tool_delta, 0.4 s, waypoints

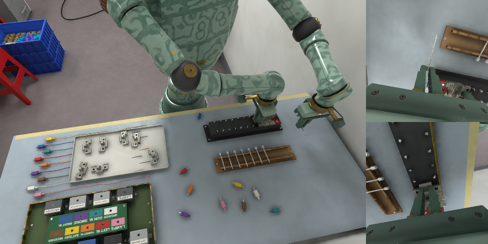R 315 702 467, 12 99 2, -18 1 98, 11. L 465 680 418, 1 100 0, -98 0 -18, 8. Base. Camera 769, 0 84 54, 100 0 0

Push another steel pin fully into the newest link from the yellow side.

R500500505500500500489 L500500500500500500492 B500500500
